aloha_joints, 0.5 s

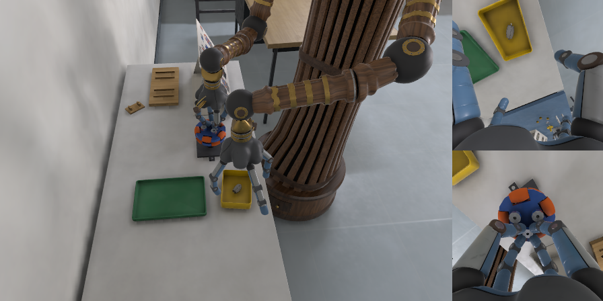R joints 18 14 -36 95 9 -106 140, 615 -131 124, 0 0 -100, -50 -87 0, 17, tips 0 -18 178, 19 0 178, 0 18 178, -18 0 177. L joints 28 67 -97 70 61 -80 25, 791 178 183, 7 15 -99, -92 39 -1, 148, tips 0 84 179, 146 0 158, 0 -84 179, -146 0 157. Torso joints 581. Base. Camera 1259 535 991, -49 -45 -75, -69 72 2
[0.484, 1.166, -1.691, 1.224, 1.058, -1.390, 0.440, 0.76, 0.000, 0.084, 0.179, 0.146, 0.000, 0.158, 0.000, -0.084, 0.179, -0.146, 0.000, 0.157, 0.316, 0.249, -0.629, 1.654, 0.151, -1.850, 2.435, 0.09, 0.000, -0.018, 0.178, 0.019, 0.000, 0.178, 0.000, 0.018, 0.178, -0.018, 0.000, 0.177, 0.581, 0.000, 0.000, 0.000]

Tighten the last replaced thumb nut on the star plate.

[0.484, 1.166, -1.691, 1.223, 1.059, -1.390, 0.440, 0.76, 0.000, 0.084, 0.179, 0.146, 0.000, 0.158, 0.000, -0.083, 0.179, -0.146, 0.000, 0.158, 0.295, 0.246, -0.606, 1.657, 0.141, -1.852, 2.570, 0.11, 0.000, -0.019, 0.178, 0.021, 0.000, 0.178, 0.000, 0.021, 0.178, -0.020, 0.000, 0.177, 0.581, 0.000, 0.000, 0.000]
